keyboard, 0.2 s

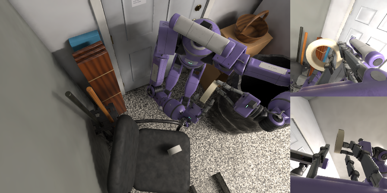R 285 843 307, 8 -99 14, 75 -3 -66, 61. L 326 722 338, -74 4 67, 52 -59 62, 14. Camera 2164, 0 93 37, 100 0 0

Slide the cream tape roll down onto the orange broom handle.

R> d1 r17 w2 L> x14
